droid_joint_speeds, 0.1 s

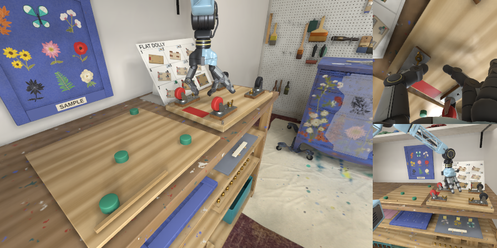R joints 4 54 -47 95 48 54 89, 646 -384 74, 1 -1 -100, -93 -37 0, 35, tips 0 -28 175, 30 125 157, 0 30 178, -30 125 157. Torso joints 498. Base. Camera 357 305 321, 42 -77 -48, -89 -46 -4

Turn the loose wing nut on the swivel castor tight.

[0.01, 0.09, 0.02, -0.22, -0.02, 0.10, 0.15, 0.75, 0.000, 0.000, 0.000, 0.000, 0.000, 0.000, 0.000, 0.000, 0.000, 0.000, 0.000, 0.000, 0.000, 0.000, 0.000, 0.00]
